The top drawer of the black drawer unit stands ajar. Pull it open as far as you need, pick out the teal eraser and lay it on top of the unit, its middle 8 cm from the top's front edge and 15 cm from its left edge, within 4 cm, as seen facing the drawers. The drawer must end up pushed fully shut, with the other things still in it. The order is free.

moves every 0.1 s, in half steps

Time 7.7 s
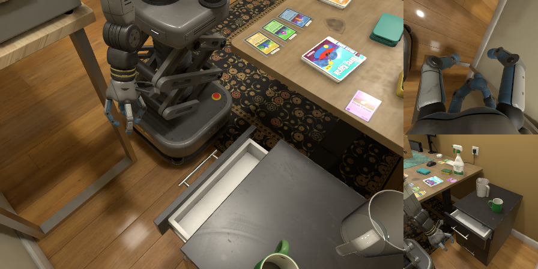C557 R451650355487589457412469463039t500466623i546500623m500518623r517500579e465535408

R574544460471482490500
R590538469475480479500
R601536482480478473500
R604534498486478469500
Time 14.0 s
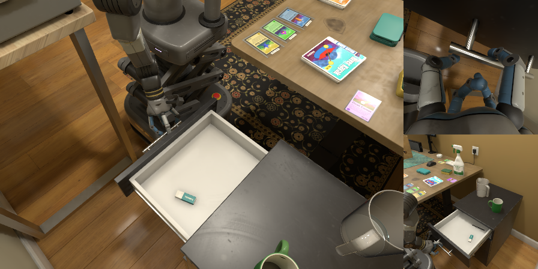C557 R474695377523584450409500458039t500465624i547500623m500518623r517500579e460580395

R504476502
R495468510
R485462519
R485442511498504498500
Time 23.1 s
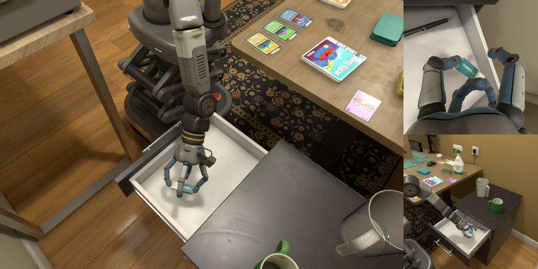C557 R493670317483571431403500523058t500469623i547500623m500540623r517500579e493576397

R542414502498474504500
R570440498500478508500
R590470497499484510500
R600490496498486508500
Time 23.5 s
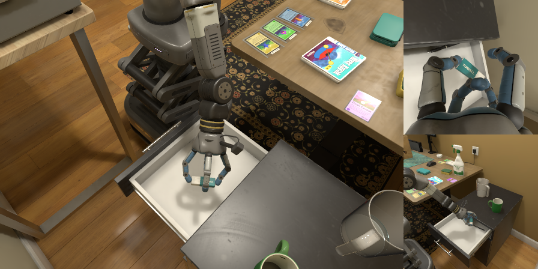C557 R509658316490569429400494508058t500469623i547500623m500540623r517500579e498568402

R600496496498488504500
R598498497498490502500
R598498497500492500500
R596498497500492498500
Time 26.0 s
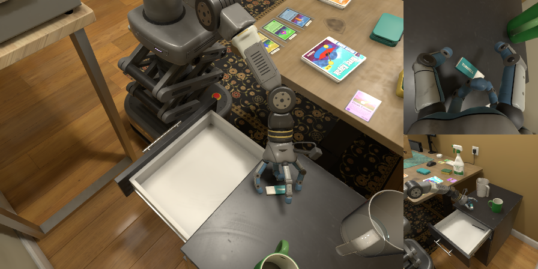C557 R554663312505570428400500493085t500451623i561500625m500549624r517500579e516596406

Ri506500500
Ri506500500
Ri506500499
Ri507500498
R496498508
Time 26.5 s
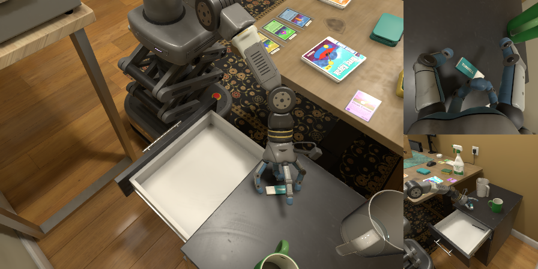C557 R554663312505570428400500493083t500452623i568500624m500548624r517500579e516596406

R497488512
R497476516
R495466520500498502500
R487464527500498506500
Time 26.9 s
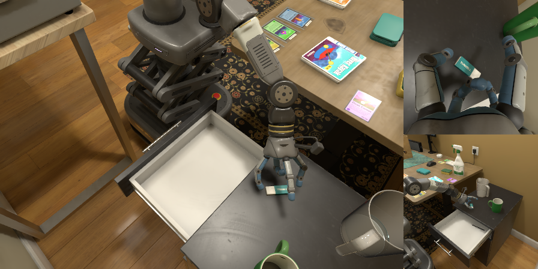C557 R554658314505570428400499492083t500452623i573500623m500548624r517500579e516588406

R470478538499498516500
R455496547497496524500
R447506547495494526500
R445510547495492526500
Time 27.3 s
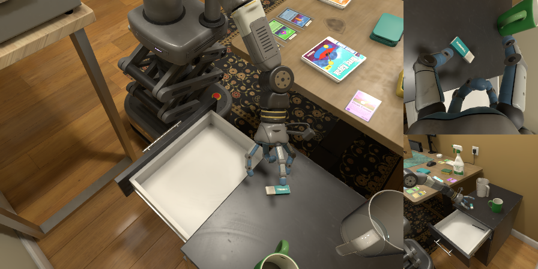C557 R546656322497568427402485489083t500452623i573500623m500548624r517500579e515576409

R443512549497492526500
R443512549497490524500
R443510547497488520500
R443510547499486518500
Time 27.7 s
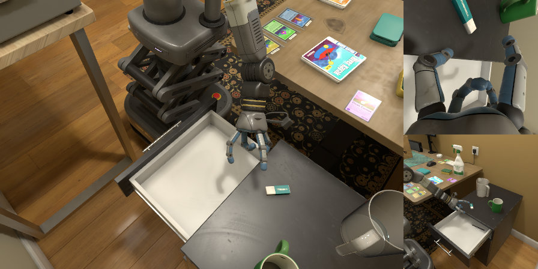C557 R533657331492565424407468482083t500452623i573500623m500548624r517500579e513567411

R442510545501486514500
R442510545501486512500
R443510547500488508500
R442510545502488504500
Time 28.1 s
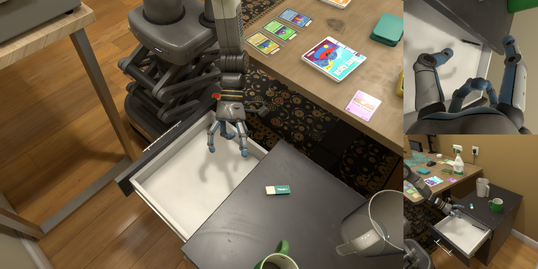C557 R521659341495564423413460472083t500452623i573500623m500548624r517500579e508561412

R444510545506488500500
R444508545508490496500
R442508545508492492500
R444510545509496489500
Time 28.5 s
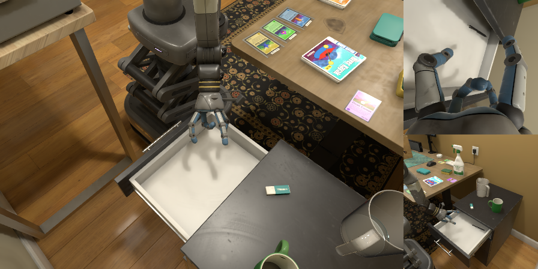C557 R508661350503568427414464463083t500452623i573500623m500548624r517500579e500556411

R444510545511498485500
R444510545511500483500
R444510543513504479500
R442512545513508477500
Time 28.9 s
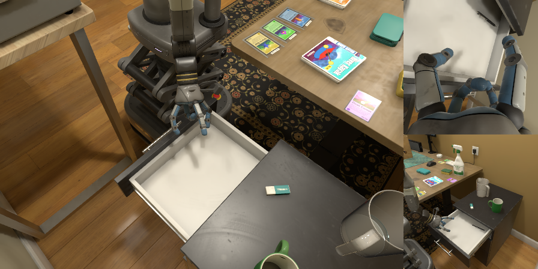C557 R496663360512573433410479461083t500452623i573500623m500548624r517500579e489553408

R443516547513506477500
R443522549513504479500
R439534553513498483500
R437548556511492489500
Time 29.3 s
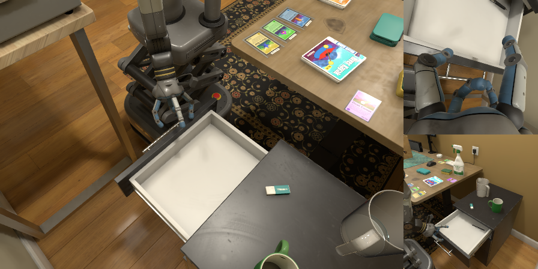C557 R483668370522577440408497462083t500452623i573500623m500548624r517500579e473555405

R439560553510486495500
R447570551506482500500
R464576536504486502500
R483574519
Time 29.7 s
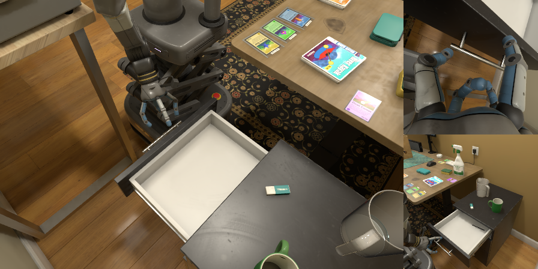C557 R472682380529579446412500452083t500452623i573500623m500548624r517500579e453569400

R500556504
R512536495500498500500
R519518487
R523506481
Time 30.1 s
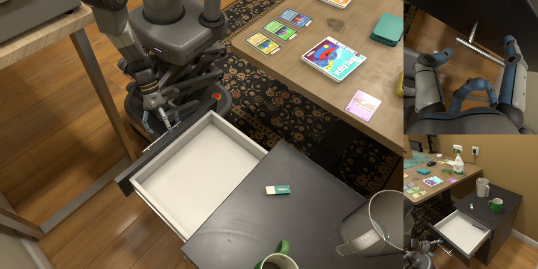C557 R473691379530579447413500451083t500452623i573500623m500548624r517500579e453578397

R531502476
R538502468498500498500
R553504453496502498500i503500499
R567504442496502498500i505500499
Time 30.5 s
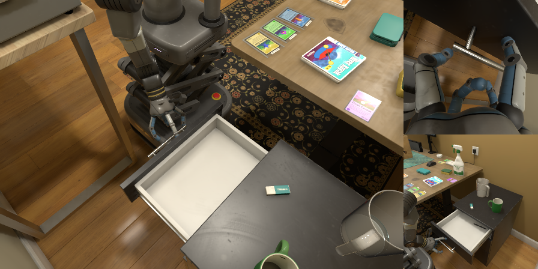C557 R480691372530578446412501452083t500452623i570500624m500548624r517500579e464578395

R575504436496500498500
R576504434494500498500i507500497
R576502432494500498500i508500496
R576502432494500498500i507500496
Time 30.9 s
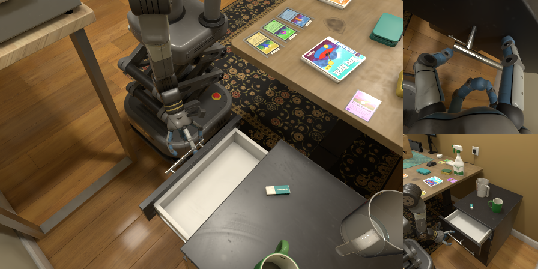C557 R496692357531576443412500453083t500452623i571500624m500548624r517500579e480580394

R574502434494500496500i506500496
R576502434494500496500
R575502436494500498500i507500496
R571500440494502498500i508500496
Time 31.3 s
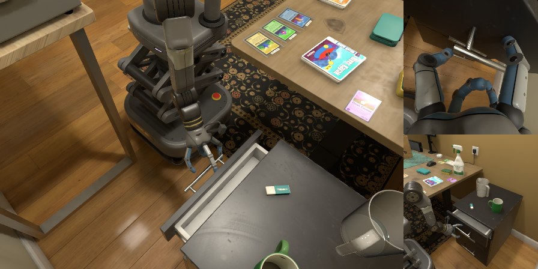C557 R511693343532573439411500454083t500452623i572500623m500548624r517500579e491584395

R559500451494500498500i507500498
R548500461496500498500i503500500
R531500474498500498500i498500502
R521500485
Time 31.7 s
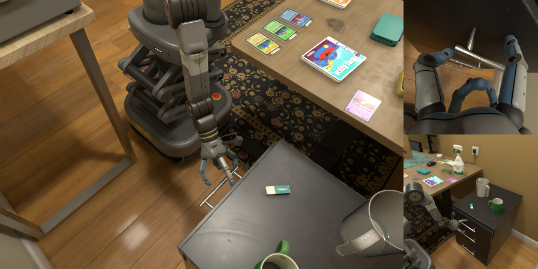C557 R522692333533571437411500454083t500452623i574500623m500548624r517500579e497588396

R514502493i498500501
R512500495
R510500495i501500500
R510500495
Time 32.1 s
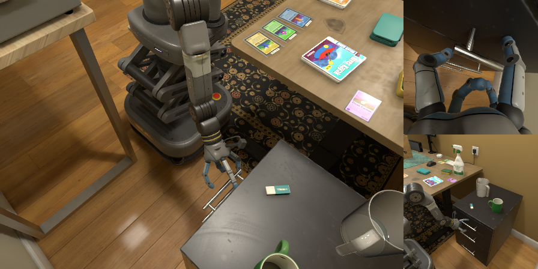C557 R524693331533570437411501455083t500452623i571500624m500548624r517500579e497590396

R510502495i503500498
R510502495i506500497
Ri508500496
Ri511500494
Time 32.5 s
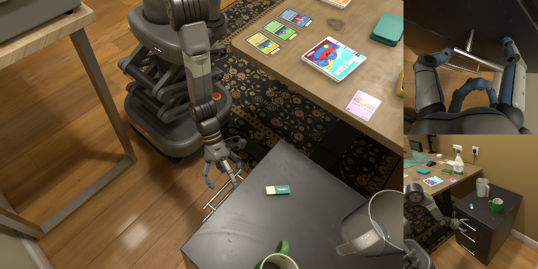C557 R524692331533569436411501455083t500452623i570500624m500548624r517500579e497590396

R508502500t500495500i491500499m500505500r491500517
R498500506t500483500m500517500r453500543
R487498519t500476500i500500501m500523500r420500544
R470494536t500480499i507500500m500519499r425500527
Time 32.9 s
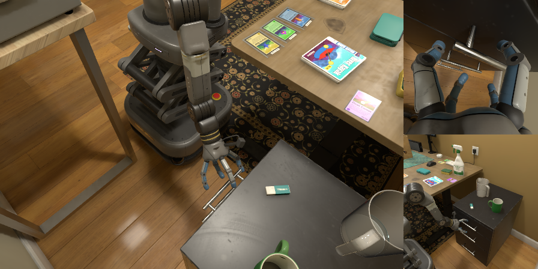C557 R522692333533570437411500454121t500432624i566500623m500567624r468500626e497589396

R460484544t500491499i509500500r445500504
R453474549t500498500r473500495
R453464549
R456462544
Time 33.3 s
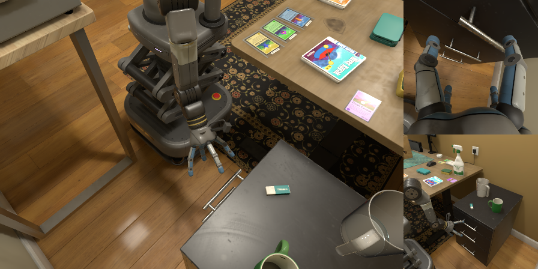C557 R512686343533571437411500454126t500427623i573500623m500572623r429500624e492580396

R466464538
R475472527
R485482519
R495492510
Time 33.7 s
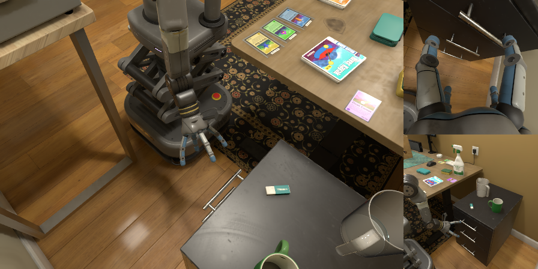C557 R507680348533571437411501454126t500427623i573500623m500572623r428500623e488573397

hold
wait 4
R504500502
hold
hold
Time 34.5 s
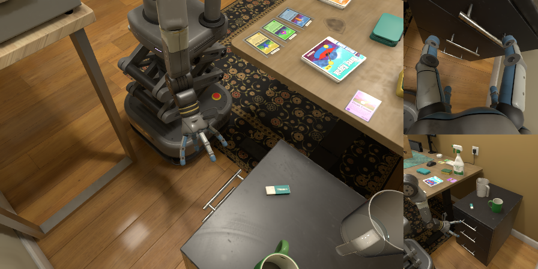C557 R507680347533571437411500454126t500427623i573500623m500572623r428500623e488572397

hold
hold
hold
hold
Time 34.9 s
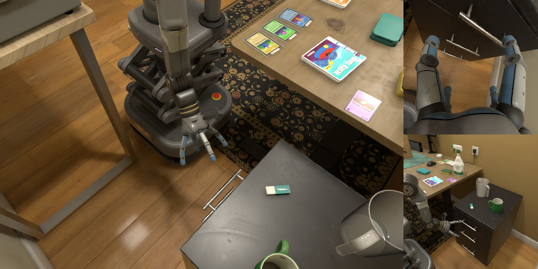C557 R507680347533571437411500454126t500427623i573500623m500572623r428500623e488572397

hold
hold
hold
hold
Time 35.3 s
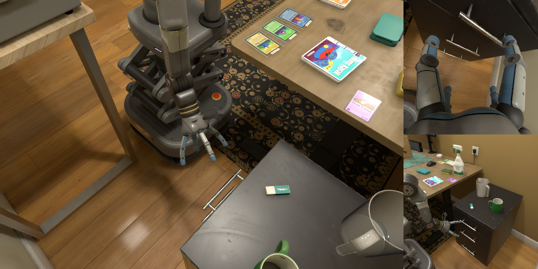C557 R507680347533571437411500454126t500427623i573500623m500572623r428500623e488572397

done
